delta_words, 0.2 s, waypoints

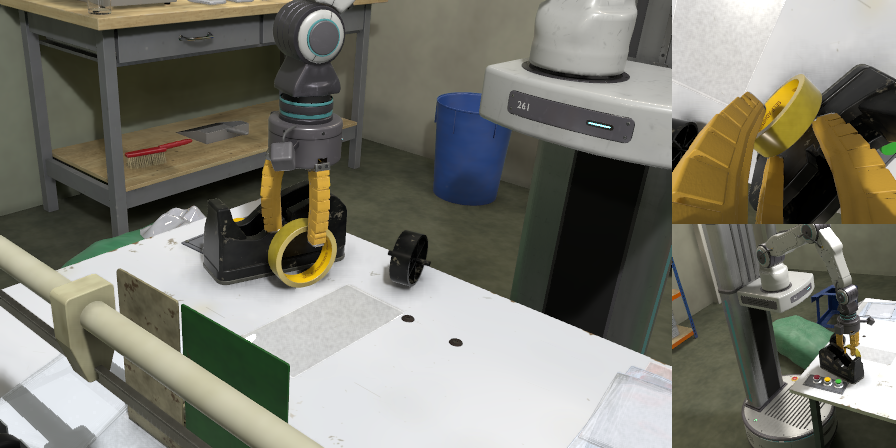R -23 377 809, 0 100 0, -100 0 -1, 49. Camera 1212, 2 41 91, 100 -5 0

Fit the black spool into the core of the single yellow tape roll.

R right 1 up 16 close 1
